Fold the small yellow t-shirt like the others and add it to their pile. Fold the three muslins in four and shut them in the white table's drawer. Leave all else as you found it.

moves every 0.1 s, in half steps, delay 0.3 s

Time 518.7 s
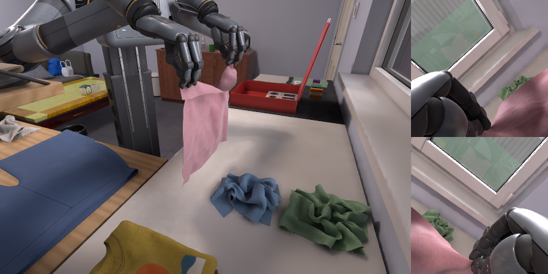C528 R496526363518598490585479451000t517546621i524555624m506554623r487551621e385517401 L523526413516598488421520557000t513449619i524452622m506441625r487450621e539517506

R490488515499518498500 L524488502496516498500
R489484521497520499500 L530486503496520498500
R490484522497520499500 L530488503496520498500
R490486518499520498500 L529488501496518498500
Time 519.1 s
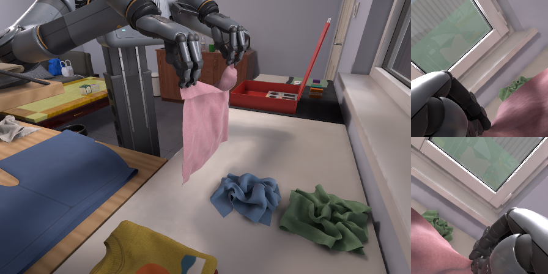C528 R495526364518598489583479448000t517546621i524555624m506554623r487551621e384518401 L525525412517598487423521560000t513449619i524452622m506441625r487450621e541516509

R489486516499520498500 L529488499497518499500
R487486517497520499500 L527488498499518498500
R488486519497520499500 L528488500498518497500
R488486519498520497500 L529488501496520498500
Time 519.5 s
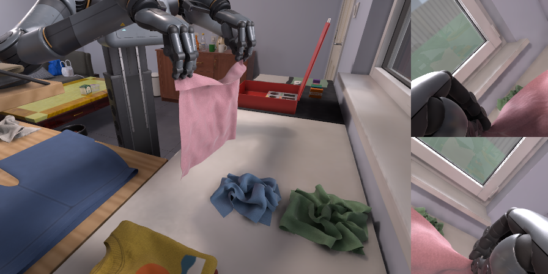C528 R493522368518597485573477436000t517546621i524555624m506554623r487551621e385520402 L532522412516597482433524571000t513449619i524452622m506441625r487450621e544514516

R489486516498518497500 L527488502496518498500
R495492510 L516492500497510499500
hold
R499500498501502502500
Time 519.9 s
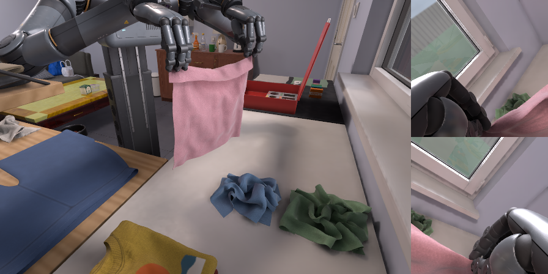C528 R490519372517597480562474426000t517546621i524555624m506554623r487551621e386521403 L538520412515597479445526579000t513450619i524452622m506441625r487450621e546512523

L500500500
hold
hold
hold
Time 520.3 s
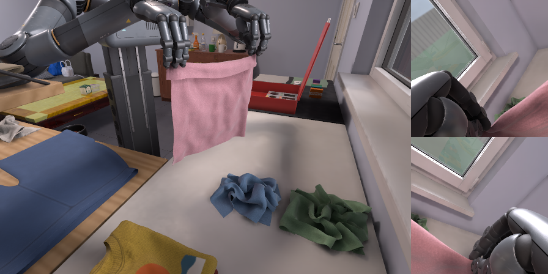C528 R489519372516597480559474424000t517546621i524555624m506554623r487551621e387521403 L539519412514596478447527580000t513450619i524452622m506441625r487450621e547512524

hold
hold
hold
R501500502 L501500502
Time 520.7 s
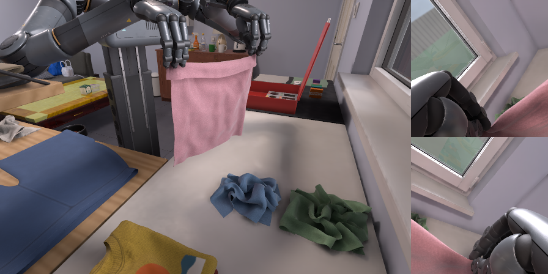C528 R489519373516597480559474424000t517546621i524555624m506554623r487551621e387521403 L539519412514596478447527580000t513450619i524452622m506441625r487450621e547512524

B500500505
B500500518
B500500535
R504500502 L502500503 B500500550
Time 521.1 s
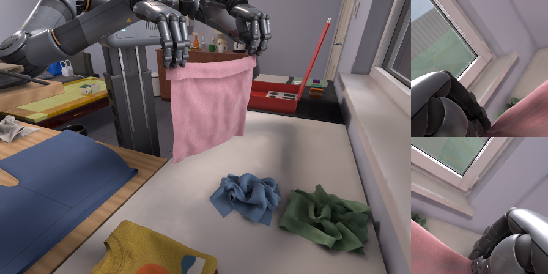C528 R490519373516597480560475424000t517546621i524555624m506554623r487551621e387521403 L540519412514596478447527580000t513450619i524452622m506441625r487450621e547512524

R506498506498498501500 L506500506 B500500560
R505498504 B500500566
B500500570
R498500501 B500500571
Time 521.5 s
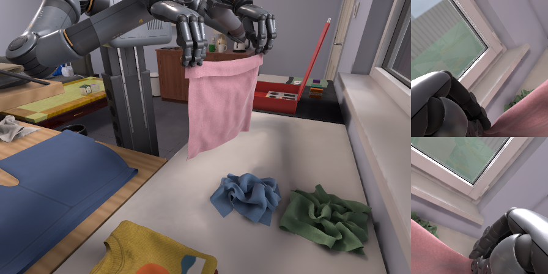C528 R505519381518597482568475431000t517546621i524555624m506554623r487551621e403521398 L550519426517596480438527574000t513450619i524452622m506441625r487450621e544512541

B500500570
Rr500499500 B500500564
B500500554
R499498498 B500500542
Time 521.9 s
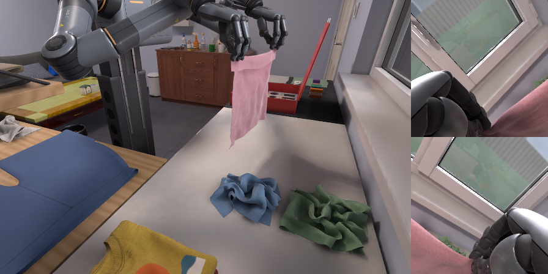C528 R532519401521597486581474448000t516546621i524555624m506554623r487551621e428521396 L566519455521596483424527559000t513449619i524452622m506442625r487450621e535512566

B500500529
R497500495 L497498495 B500500513
R497500495 L497500495
R497500495502500499500
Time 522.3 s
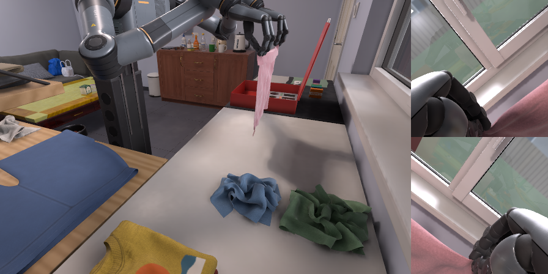C528 R548519420523597489588474461000t516546621i524555624m506554623r487551621e444521398 L574519478523596487416527546000t513449619i524452622m506442625r487450621e527512580

hold
hold
hold
hold
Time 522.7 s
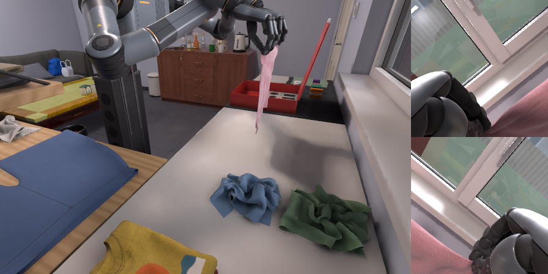C528 R549519420524597490589474462000t516546621i524555624m506554623r487551621e444521398 L574519479523596487415527545000t513449619i524452622m506442625r487450621e527512580

hold
hold
hold
hold
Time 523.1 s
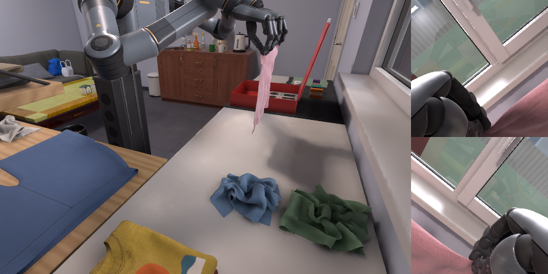C528 R549519420524597490589474462000t516546621i524555624m506554623r487551621e444521398 L574519479523596487415527546000t513449619i524452622m506442625r487450621e527512580

hold
hold
hold
hold
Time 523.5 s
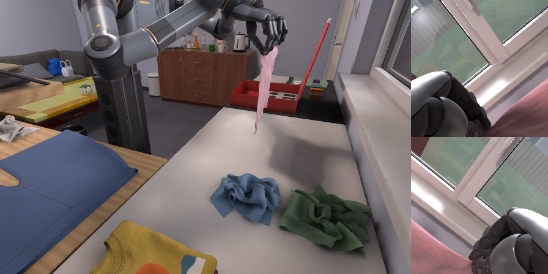C528 R549519420524597490589474462000t516546621i524555624m506554623r487551621e444521398 L574519479523596487415527546000t513449619i524452622m506442625r487450621e527512580

hold
hold
R505510497 L505510497501500502500
R513522494501500502500 L513522494
R515528493502500503500 L516526492502500503500
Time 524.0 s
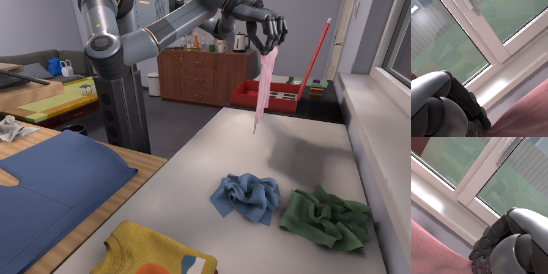C528 R549519420524597490589474462000t516546621i524555624m506554623r487551621e444521398 L574519479523596487415527545000t513449619i524452622m506442625r487450621e527512580

R515526493502500503500 L516526492
R515526493 L515526493501500502500
R513526494499500503500 L513526494502500503500
R513526494 L515526493
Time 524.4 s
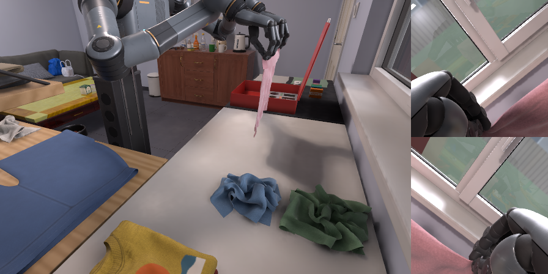C528 R551523419522597491589476461000t516546621i524555624m506554623r487550621e444522399 L577524477521597488414524546000t513449619i524452622m506442625r487450621e527513579

R515524493501500502500 L515524493501502502500
R515526493502500503500 L515526493502500503500
R516526495502500503500 L515526493502500503500
R515526493 L515526493
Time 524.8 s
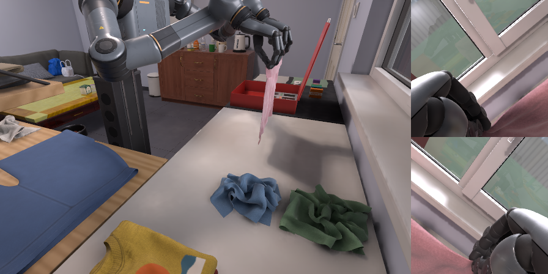C528 R554529418520598491589478461000t516546621i524555624m506554623r487550621e445523400 L580529476519598489414522546000t513449619i524452622m506442625r487450621e527515577

R513526494501500502500 L515524493501500502500
R513526494502500503500 L515524493500500504500
R511526496500500504500 L513524494502500503500
R498522501 L500522500501500502500
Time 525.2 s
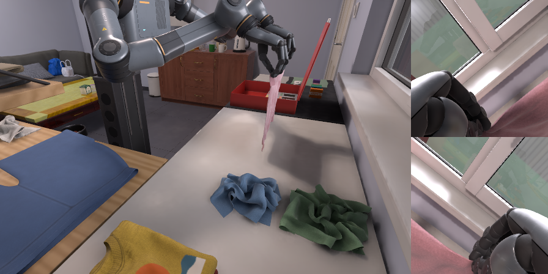C528 R558535416518598492590480461000t516546621i524555624m506554623r487550621e446524401 L583535475517598491414520547000t513449619i524452622m506442625r487450621e527516575

R484518508501500502500 L484518508501500502500
R474516511 L474518511502500503500
R474516511502500503500 L472518512
R476518510 L477518512501500502500e493502516
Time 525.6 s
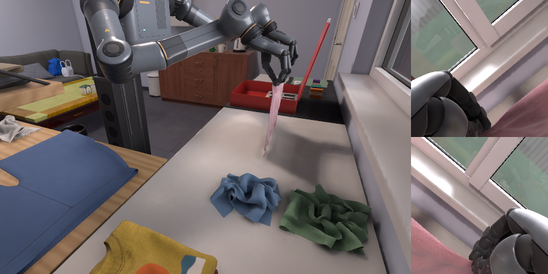C528 R559541416515599493590483460000t516546621i524555624m506554623r487550621e446526402 L584541474515599492414517547000t513449619i524452622m506442625r487450621e526517574

R476520510502500503500 L478518511502500503500
R477520512 L477520509
R477520509499500503500e482502497 L476520510501500502500
R477520509499500503500e481502495 L476520510501500502500
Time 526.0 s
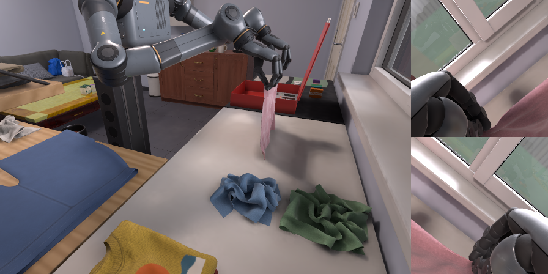C528 R553544418514599494591485460000t516546621i524555624m506554623r487550621e441528402 L579544477513599493413515548000t513449619i524452622m506442625r487450621e525518578

R477520509501500502500 L477520509501500502500
R478520511502500503500 L480522510502500503500
R478520511 L480520510
R477520509 L477520509
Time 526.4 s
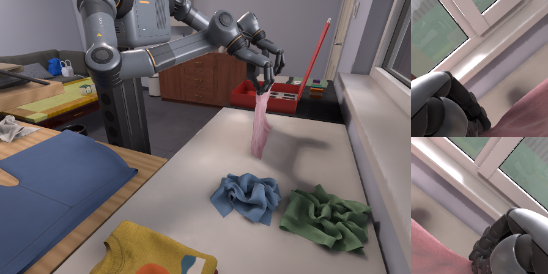C528 R548549420512599494591487460000t516546621i524555624m506554623r487550621e437529402 L574549479512599494413513548000t513449619i524452622m506442625r487450621e522521581

R477522509501500502500 L476520510501500502500
R477520509 L477520509
R477520509501498502500 L477522509501500502500
R478520511501498502500 L478520511501500502500
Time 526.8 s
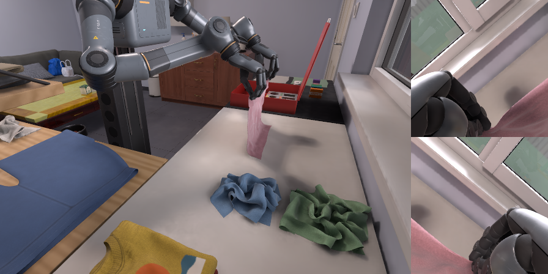C528 R543554423511599495591488460000t516546620i524555624m506554624r487550621e433531402 L569554481510599495413512548000t513449619i524452622m506442625r487450621e519523583

R478520511501500502500 L478520511502500503500
R477520509502500503500 L477520509
R477520509 L479520508
R479522508 L480520510501500502500
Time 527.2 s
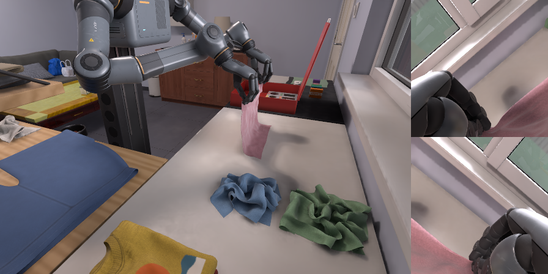C528 R538558425510599496591490460000t516546620i524555624m506554624r487550621e428532403 L564558483509600495413510548000t513449619i524452622m506442625r487450621e517524586

R479522508 L480522510
R480520510501500502500 L480522510
R482520509 L481520507
R482520509499500503500 L481520507501500502500
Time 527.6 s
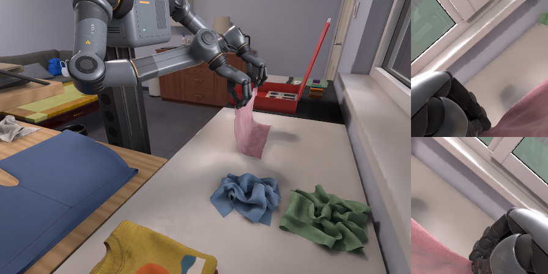C528 R534563427508600497591491460000t516546620i524555624m506554624r487550621e424534404 L559563485507600496413508548000t513449619i524452622m506442625r487450621e514526588

R480520510 L481520507e492502510
R480520510501500502500 L482522509e492500510
R479522508 L480522510501498502500
R481520507 L480520510
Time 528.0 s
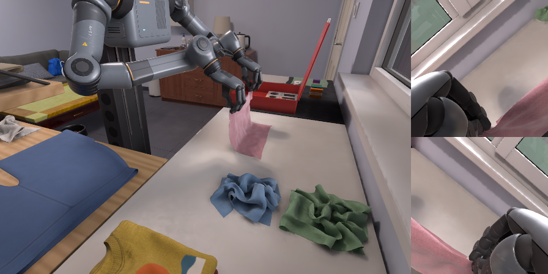C528 R529567429507600497591492460000t516546620i524555624m506554624r487550621e420535405 L555568487507600497413508548000t513449619i524452622m506442625r487450621e511527590

R480522510501500502500e486500499 L479520508499500503500
R482520509 L481520507
R482520509501500502500 L482520509501500502500
R480520510 L482520509
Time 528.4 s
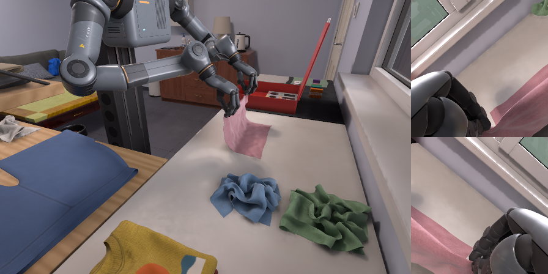C528 R525572430506600497591493460000t516546620i524555624m506555624r487550621e416535406 L551572489506600497412507548000t513449619i524452622m506442625r487450621e508529592

R482518509501500502500 L484520508
R489512504 L489512504
R496504500
L500500500
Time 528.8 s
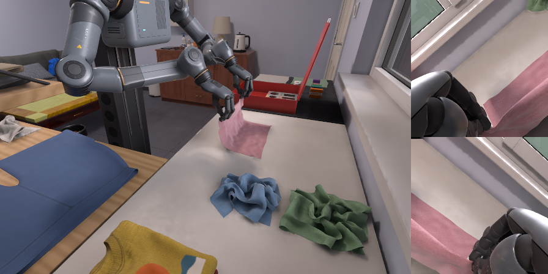C528 R521577433505600498591494460000t516546620i524555624m506555624r487550621e413536407 L547577491505600497412506548000t513449619i524452622m506442625r487450621e506530594

hold
hold
hold
hold
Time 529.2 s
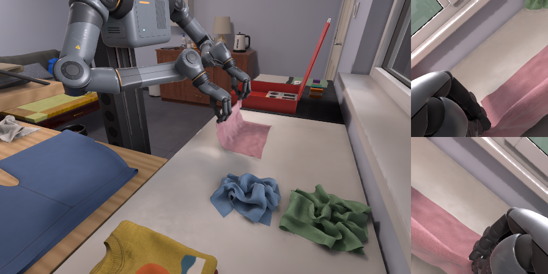C528 R520578433505600498591495460000t516546620i524555624m506555624r487550621e412536407 L546578491505600497412505548000t513449619i524452622m506442625r487450621e505530594

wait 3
R512500493 L511502496
R523502488 L523504491501498502500
R529504487 L528504488
R529504487 L527506486501498502500
R529502487499500503500 L525504487
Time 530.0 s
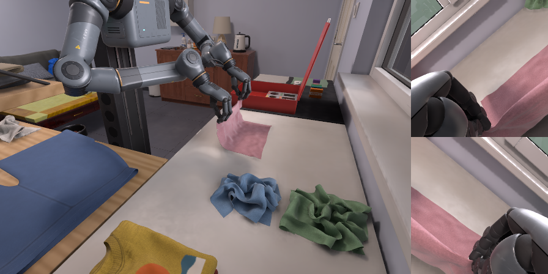C528 R522578432505600498591495460000t516546620i524555624m506555624r487550621e414536406 L547578491505600497412505548000t513449619i524452622m506442625r487450621e506530592

R528502488 L524504490500498500500
R528502488 L526504489500498500500
R528504488 L526504489501498502500e516496481
R527508486 L525508487501498502500e515496482
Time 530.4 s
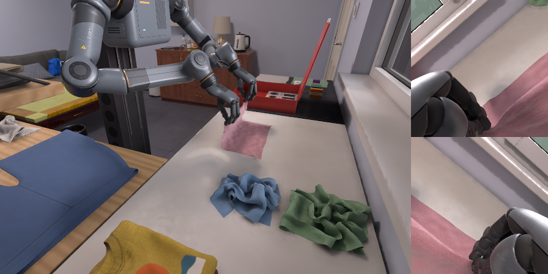C528 R528579429503600498591496460000t516546620i524555624m506555624r487550621e420536406 L553579488503600498412504547000t513449619i524452622m506442625r487450621e509531588

R525514487501500502500 L523512488
R524516490 L523516491501500502500
R523514491501500502500 L523516491
R523514491501500502500 L522514489501500502500
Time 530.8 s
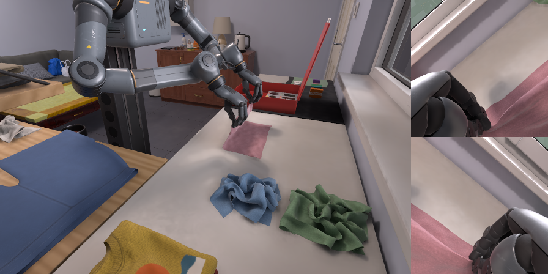C528 R534580426503600498591497460000t516546620i524555624m506555624r487550621e425536407 L559581485503600499411503545000t513449619i524452622m506442625r487450621e511531584

R524516490501500502500 L523514491
R526514489 L524514490501500502500
R524516490501498502500 L522516489
R521516492e521496499 L520518490
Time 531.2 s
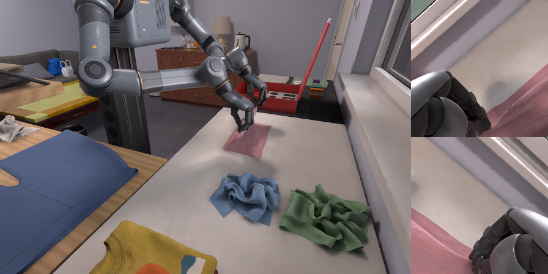C528 R539584424501600499591499460000t516546620i524555624m506555624r487550621e430537408 L564584483501600500411501545000t513449619i524452622m506442625r487450621e513531580

R516518492e517498501 L518518491
R516518492e515500505 L515518493
R515520493e516502507 L516520495
R516520492 L516520492
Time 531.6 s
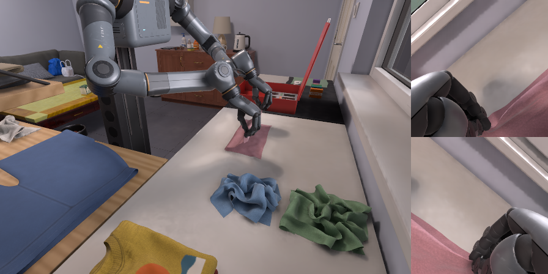C528 R544587422500600500592500460000t516546620i524555624m506555624r487550621e434536408 L569588481500600500411500545000t513449619i524452622m506442625r487450621e514532576

R516520492 L516520492
R517518494 L516518492
R515520493 L516518495
R513520494498500501500 L511520496
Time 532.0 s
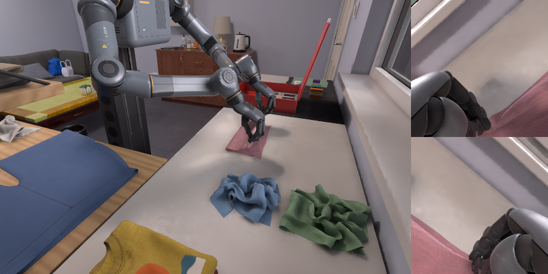C528 R548592420500600500592500460000t516546620i524555624m506555624r487550621e437537410 L572592479500600500411500545000t513449619i524452622m506442625r487450621e515532573

R510518497 L510520497
R508516498 L509518495
R507518496 L507518496
R502518499 L502518499
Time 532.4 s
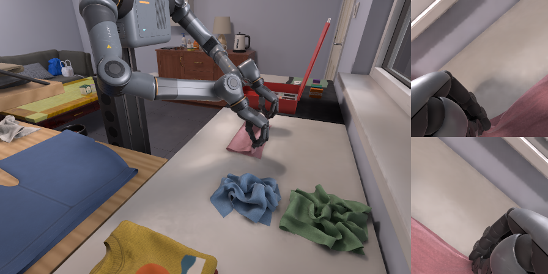C528 R551596419500600500592500460000t516546620i524555624m506555624r487550621e441537412 L575597478500600500411500545000t513449619i524452622m506442625r487450621e515533570

R497518502 L497516502
R495516503 L495516503
R494514501 L495516503
R496510500
